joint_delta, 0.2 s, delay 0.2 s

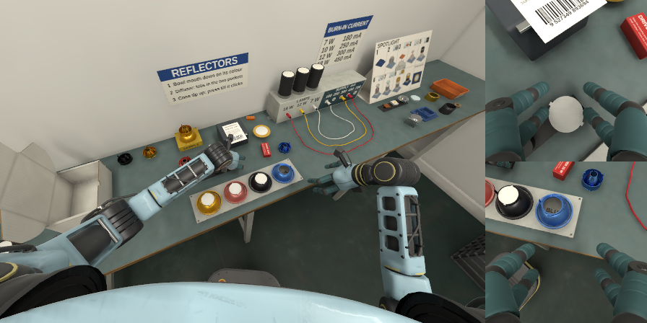R joints -4 17 9 120 40 -91 55, 453 -249 920, 40 35 -85, 66 -75 0, 74, tips 19 -45 131, 19 45 131, -19 45 131, -19 -45 131. L joints 31 19 -52 85 15 -65 129, 566 78 833, 53 -10 -84, -18 -98 0, 40, tips 19 28 131, 19 -28 131, -19 -30 131, -19 30 131. Torso joints 766. Base. Camera 125 4 1455, 58 4 -82, 7 -100 0

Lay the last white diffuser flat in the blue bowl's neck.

R500500500500500500500501t500501500m500500500r500500500 L502502502518501482502501t500500500i500500500m500503500r500497500 B500500500
